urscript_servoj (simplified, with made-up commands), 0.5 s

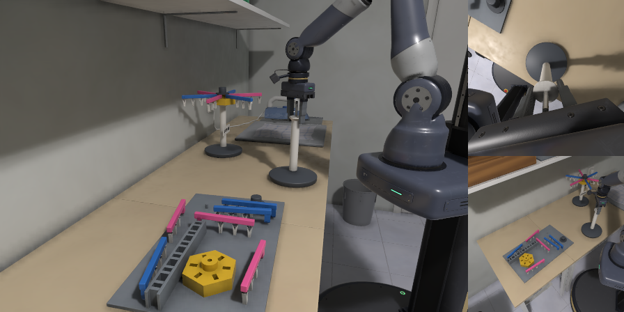R joints 57 23 104 0 53 -76, 256 -306 959, -1 1 -100, 32 -95 -1, 43. Torso joints 508. Base. Camera 745 665 1178, -26 -91 -31, -96 27 0
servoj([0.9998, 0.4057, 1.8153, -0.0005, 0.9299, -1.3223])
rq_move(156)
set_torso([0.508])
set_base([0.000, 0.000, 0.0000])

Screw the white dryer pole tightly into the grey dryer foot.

servoj([0.9982, 0.4047, 1.8179, -0.0033, 0.9264, -0.2263])
rq_move(178)
set_base([0.000, 0.000, 0.0001])
